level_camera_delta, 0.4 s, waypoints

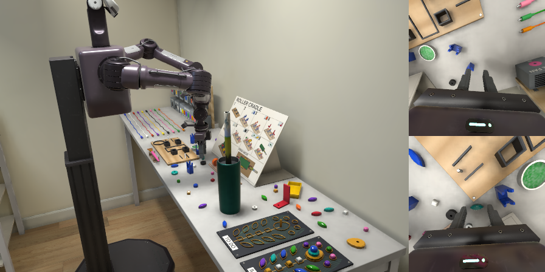R -41 631 1530, 0 100 -1, 21 1 98, 49. L -57 542 1833, 0 100 0, 5 0 100, 28. Base. Camera 1460, -2 33 94, 100 5 0

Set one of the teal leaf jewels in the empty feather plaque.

R500512500501500501460 L500500500500500500500 B500500500
